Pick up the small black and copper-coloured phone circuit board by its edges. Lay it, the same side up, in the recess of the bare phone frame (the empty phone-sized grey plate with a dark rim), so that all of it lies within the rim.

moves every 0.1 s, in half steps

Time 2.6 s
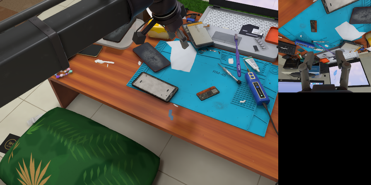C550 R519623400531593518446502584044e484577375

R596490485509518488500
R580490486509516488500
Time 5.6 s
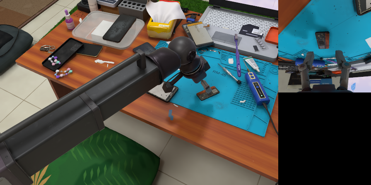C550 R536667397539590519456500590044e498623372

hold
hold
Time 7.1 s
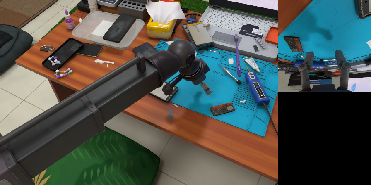C550 R536668397540590519457500590044e498624372

R529502475501510502500
R542502464499514503500
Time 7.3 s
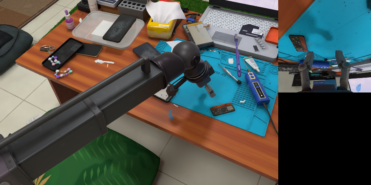C550 R540668394540590517461500592044e501624370

R548502457499516503500
R550502455499518503500
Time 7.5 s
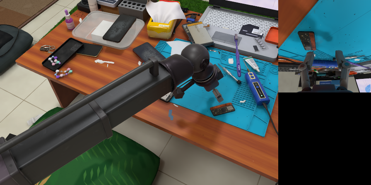C550 R546668389540591514467500594044e505624368

R548502457501518502500
R538500465500514500500
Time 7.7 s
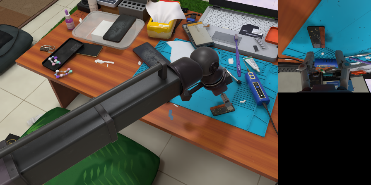C550 R551669384540591512473499596044e510624365

R525500476498510501500
R512500487
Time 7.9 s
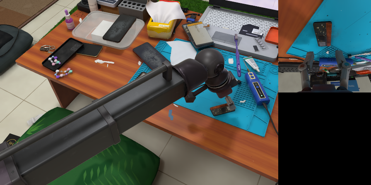C550 R553669382540591510476500597044e513624363

hold
hold
hold
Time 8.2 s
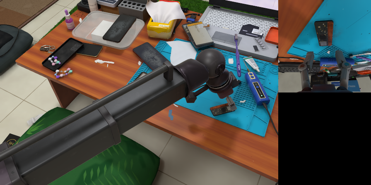C550 R553669382540591510476500597044e513624363

R492500501
R484500502502498499500
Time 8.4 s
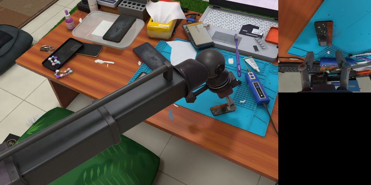C550 R553669382540591510476500597044e513624363

R485500501
hold
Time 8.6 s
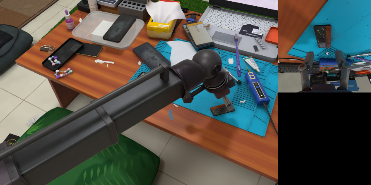C550 R551669382540591511475499597044e511624362

R500500500
hold
hold
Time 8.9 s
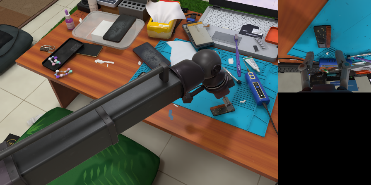C550 R551669382540591511475499597044e511624362

R500510500e500510500
R500526500e500526500
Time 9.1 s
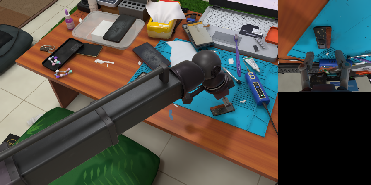C550 R551670382540591511475499597044e511625362

R500538500e500538500
R500536500e500538500
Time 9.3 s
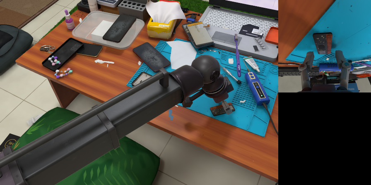C550 R551674382540591511475499597044e511629362

R500524500e500524500
hold
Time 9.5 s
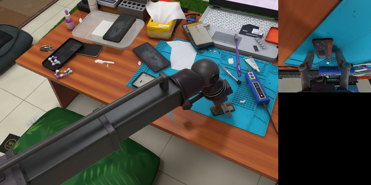C550 R551676382540591511475499597044e511632362

hold
hold
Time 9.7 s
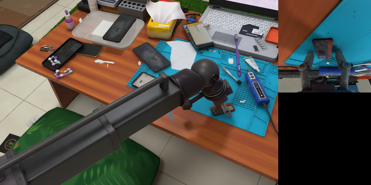C550 R551676382540591511475499597044e511632362

hold
R500500500500500500482
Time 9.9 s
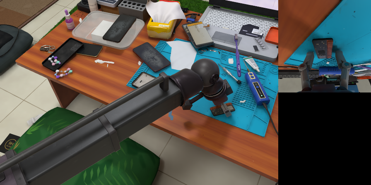C550 R551676382540591511475499597044e511632362

hold
hold
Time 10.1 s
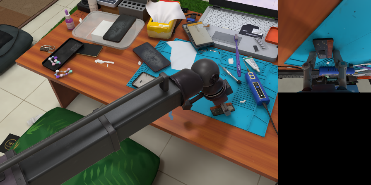C550 R551676382540591511475499597033e511632362

hold
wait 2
R500498500
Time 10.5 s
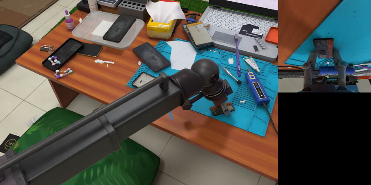C550 R551676382540591511475499597032e511632362

R500484500500500500490e501484502
R502470499e501470502
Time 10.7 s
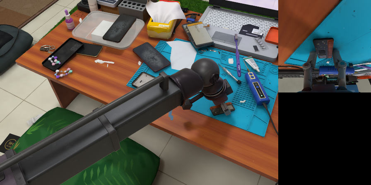C550 R551675382540591511475499597032e511631362

R500462500e501464502
R500470500e501472502
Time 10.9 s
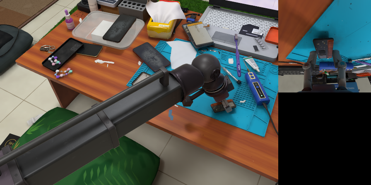C550 R551671382540591511475499597032e511627362

hold
hold
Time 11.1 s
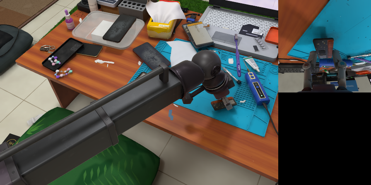C550 R551669382540591511475499597032e511625362

hold
hold
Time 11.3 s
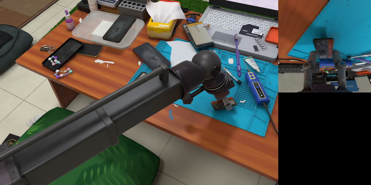C550 R551669382540591511475499597032e511625362

hold
hold
R484500510500510500500
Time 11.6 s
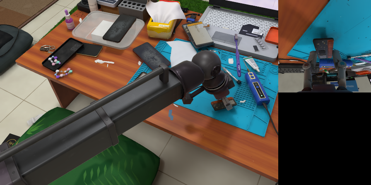C550 R551669382540591511476499597032e511625362

R467500520500520500500
R451500528497526499500
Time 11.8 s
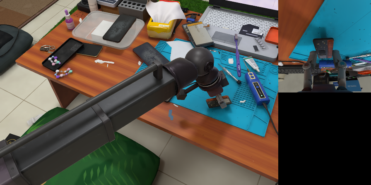C550 R546669385541591507485500599032e508625365

R442500534498530501500
R438500535500532500500
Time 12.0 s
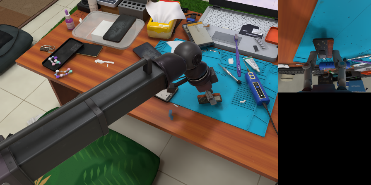C550 R540669389542591501496500600032e502625371

R436500536500534500500
R434500536500534500500
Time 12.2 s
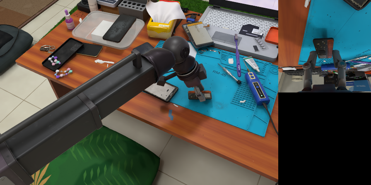C550 R533669392542591496509500600032e495625376

R432500537500534500500
R432500537500534500500
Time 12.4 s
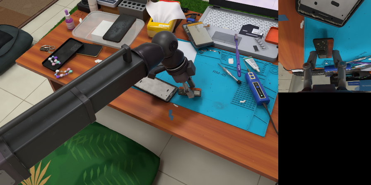C550 R525669396541591491522500598032e489625382

R431500538500532500500
R428500536501532502500
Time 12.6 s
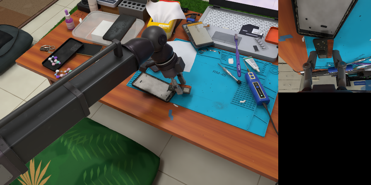C550 R519669399540591487531500595032e483625387

R428500536500532500500
R434500534500530500500
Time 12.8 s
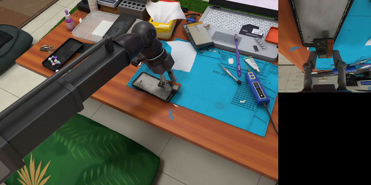C550 R509669404538591481544500590032e477625393

R439500532500528500500
R452500526501522502500
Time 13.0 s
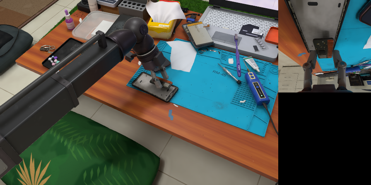C550 R503669407536591478553500585032e472625397

R464500519501516502500
R480500509
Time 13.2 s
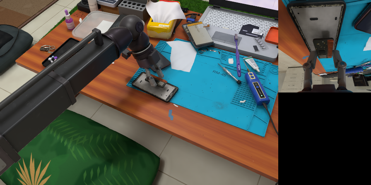C550 R500669409534591476557500582032e469625400

R492500503500504500500
hold
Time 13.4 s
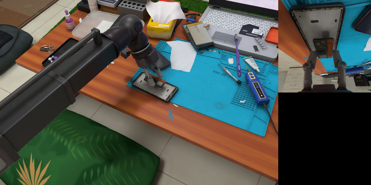C550 R499669409534591476558500581032e468625401

hold
R499500496498498501500
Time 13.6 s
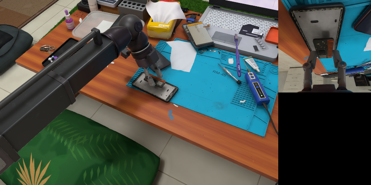C550 R499669409534591476558500581032e468625401

R495500493
R495500493
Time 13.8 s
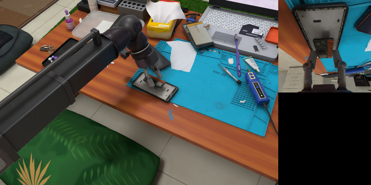C550 R499669408534591475558501582032e468625400

hold
hold
hold
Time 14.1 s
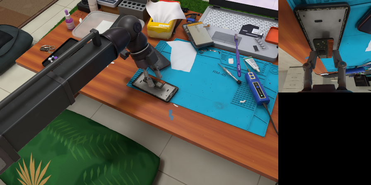C550 R499669408534591475558501582032e467625400

R500504500
R500516500e500516500
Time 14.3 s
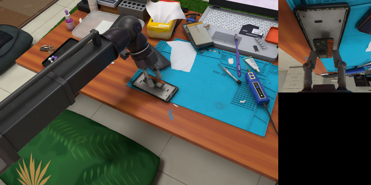C550 R499670408534591475558501582032e467625400

R500528500e500528500
R500532500e500532500
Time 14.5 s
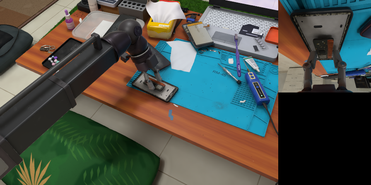C550 R499673408534591475558501582032e467628400

R500522500e502522499
hold
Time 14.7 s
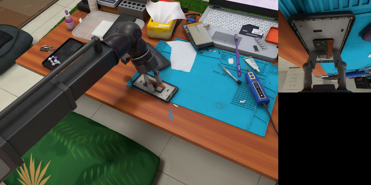C550 R499675408535590475558500582032e467631400

R500504500501500502500
hold
hold
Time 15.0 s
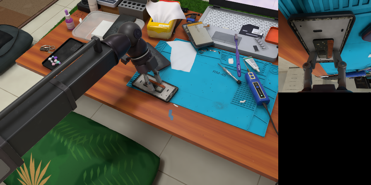C550 R499675408535590475558500582032e467631400

R500504500501500502510
R500504500501500502507
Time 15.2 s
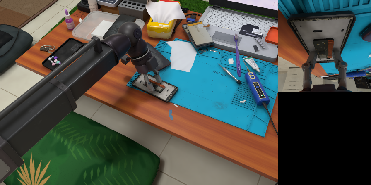C550 R499675408535591475558500582038e467631400

hold
hold
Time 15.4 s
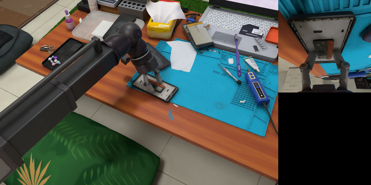C550 R499675408535591475558500582040e467631400

R501500502501500502497
hold
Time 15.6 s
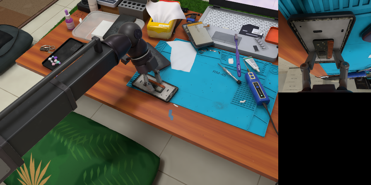C550 R499675408534591476558500582038e467631400

hold
R500502500
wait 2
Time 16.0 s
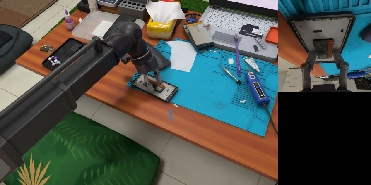C550 R499675408534591476558500582038e467631400

R500500500
R500492500e500492500
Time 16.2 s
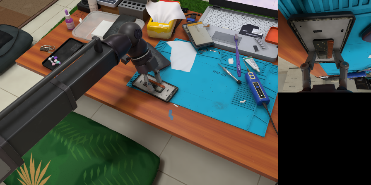C550 R499675408534591476558500582038e467631400

R500476500e500476500
R502458499e500462500
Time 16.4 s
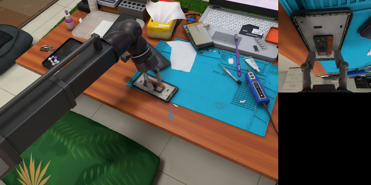C550 R499672408534591476558500582038e467628400

R500446500e499456503
R500440500e495454504
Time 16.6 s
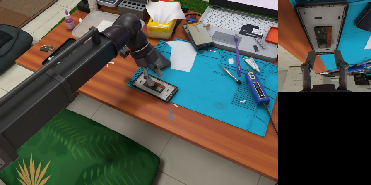C550 R499666408535590475558500582038e467623400

R500444500e497456503
R500446500e499456503
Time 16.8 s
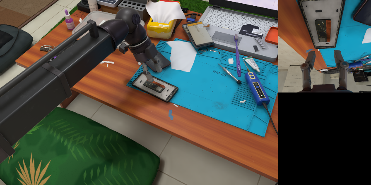C550 R499661408535590475558500582038e467618400

R500446500e498456501
R500452500e500456500
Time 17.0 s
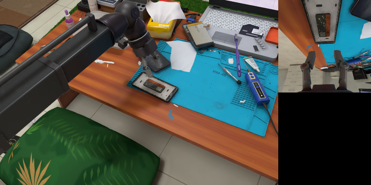C550 R499656408535590475558500582038e467613400

R500464500e504462499
hold
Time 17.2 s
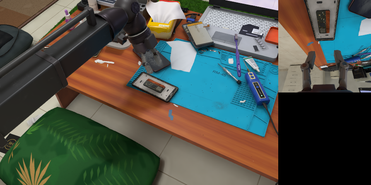C550 R499653408534591476558500582038e467609400

hold
hold
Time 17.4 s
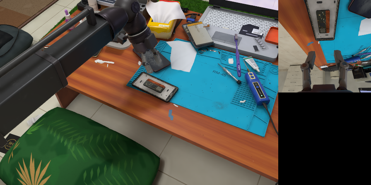C550 R499653408534591476558500582038e468608400

hold
hold
